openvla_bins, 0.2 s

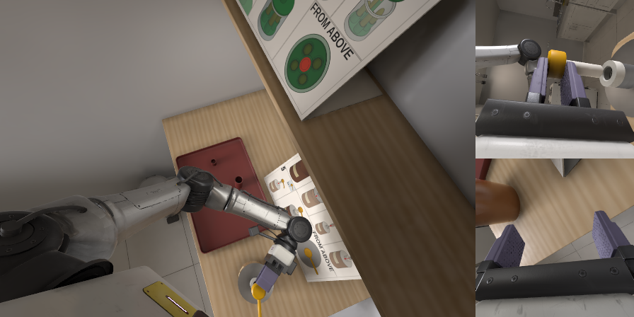R 270 507 639, -27 -30 91, 89 28 36, 94. L 71 338 576, -59 75 -30, 0 37 93, 21. Base. Head 33 69. Camera 893, 0 -36 -93

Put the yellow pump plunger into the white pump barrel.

128 128 128 128 128 128 255 129 129 132 126 126 129 0 128 128 128 128 128
